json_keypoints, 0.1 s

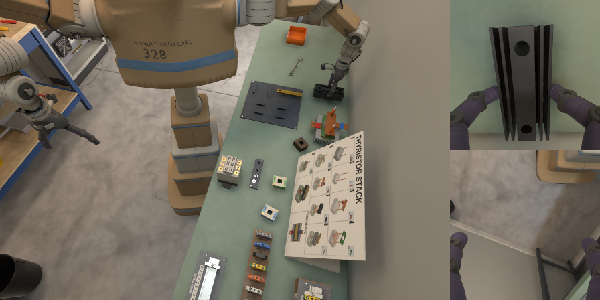R 314 -352 290, 0 0 -100, 0 100 0, 126, tips 0 -74 146, 0 74 147. L -38 711 51, 0 0 -100, -93 36 0, 52, tips 0 34 146, 0 -34 147. Base. Camera 773 87 918, -51 6 -86, 12 99 -1
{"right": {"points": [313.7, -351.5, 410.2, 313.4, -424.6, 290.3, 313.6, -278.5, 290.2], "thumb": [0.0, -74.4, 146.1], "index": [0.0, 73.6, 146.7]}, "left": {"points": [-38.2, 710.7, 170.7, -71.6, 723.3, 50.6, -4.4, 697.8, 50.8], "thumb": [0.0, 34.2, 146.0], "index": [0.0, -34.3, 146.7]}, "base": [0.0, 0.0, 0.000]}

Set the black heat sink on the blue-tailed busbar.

{"right": {"points": [313.8, -352.0, 410.1, 313.5, -425.0, 290.0, 313.6, -278.9, 290.1]}, "left": {"points": [-23.2, 698.9, 201.0, -48.1, 712.4, 80.9, 1.8, 685.0, 81.0], "thumb": [0.0, 15.5, 141.1], "index": [0.0, -6.2, 138.7]}, "base": [-0.1, 0.1, 0.000]}
